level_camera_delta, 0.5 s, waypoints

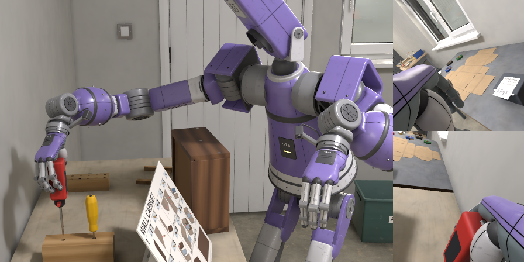R -364 554 1327, 23 96 -14, -41 -3 -91, 31, tips -6 22 120, 24 63 124, 6 73 126, -15 67 122. L 218 468 942, -11 97 -23, 40 26 88, 34, tips 15 -22 124, 21 -71 125, 4 -72 126, -13 -72 121. Base. Camera 791, 0 29 96, 100 1 0

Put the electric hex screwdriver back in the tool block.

R500510501500500500486t514547481i496477490m499480492r503492498 L500500500500500501501t500500500i500500500 B500500500
